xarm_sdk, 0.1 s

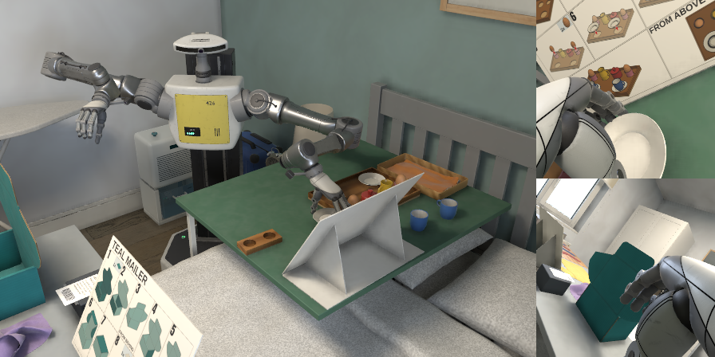R 497 -302 262, 58 -1 -81, 81 -2 58, 69, tips 12 8 134, 25 94 136, 7 93 135, -11 94 131. L 605 514 42, 1 2 -100, -51 -86 -2, 99, tips 9 8 133, 25 -108 136, 6 -106 135, -11 -104 131. Base. Camera 2108 469 978, -88 -9 -47, -10 100 -1
right.set_servo_cartesian([497.1, -302.5, 261.7, 144.4, -0.3, 88.6])
right.set_gripper_position(568)
right.move_thumb(11.6, 8.2, 134.0)
right.move_index(24.8, 93.9, 135.6)
right.move_middle(6.6, 93.4, 135.5)
right.move_ring(-11.4, 94.1, 131.4)
left.set_servo_cartesian([604.7, 514.4, 42.4, -178.6, 0.1, -30.6])
left.set_gripper_position(811)
left.move_thumb(9.0, 8.1, 133.5)
left.move_index(25.0, -107.8, 135.6)
left.move_middle(6.5, -106.2, 135.3)
left.move_ring(-11.0, -104.4, 131.0)
base.move(0.0, 0.0, 0.0)

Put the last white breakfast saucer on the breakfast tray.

right.set_servo_cartesian([496.8, -302.6, 261.7, 144.4, -0.4, 88.6])
right.move_thumb(12.1, 8.5, 134.5)
right.move_index(24.8, 94.1, 135.6)
right.move_middle(6.6, 93.6, 135.5)
right.move_ring(-11.3, 93.9, 131.4)
left.set_servo_cartesian([586.8, 502.1, 52.4, -178.6, 0.1, -29.1])
left.set_gripper_position(690)
left.move_thumb(8.0, 3.4, 134.4)
left.move_index(25.0, -106.3, 136.2)
left.move_middle(6.5, -104.8, 135.0)
left.move_ring(-11.0, -103.2, 131.1)
